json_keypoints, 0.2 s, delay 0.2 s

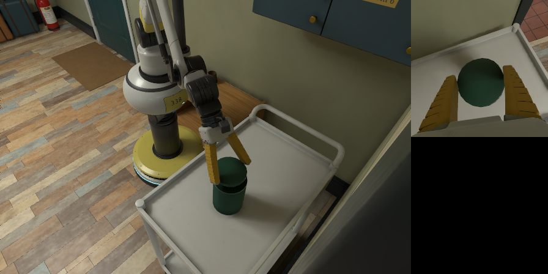R 670 -216 873, 56 -9 -82, -16 -99 0, 98. Camera 934 -589 1510, -49 48 -73, 71 71 -1
{"arm": {"points": [602.4, -205.2, 971.9, 678.6, -157.7, 872.9, 660.4, -273.8, 873.0]}}

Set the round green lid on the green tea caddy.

{"arm": {"points": [613.9, -211.9, 960.6, 689.8, -169.4, 861.9, 673.0, -275.9, 862.0]}}
